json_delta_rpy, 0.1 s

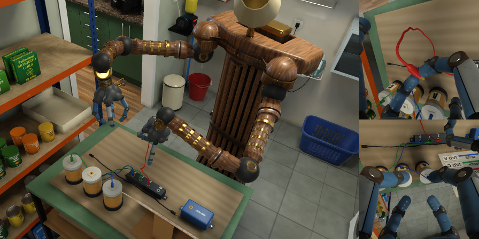R 751 -181 427, 0 22 -97, 56 81 19, 56, tips 0 -38 179, 38 0 178, 0 38 179, -38 0 179. L 598 -78 281, -11 -42 -90, -78 59 -18, 8, tips 0 13 162, 116 0 177, 0 -14 162, -123 0 175. Base. Camera 1339 731 1364, -58 -50 -65, -71 69 11

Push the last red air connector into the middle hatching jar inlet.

{"right": {"position": {"x": -10.5, "y": 0.7, "z": -7.8}, "rotation": {"roll": 3.5, "pitch": -0.5, "yaw": -1.4}, "grip": 0.28}, "left": {"position": {"x": 1.7, "y": 10.9, "z": -6.0}, "rotation": {"roll": -0.1, "pitch": 1.7, "yaw": 3.5}, "grip": 0.00}}
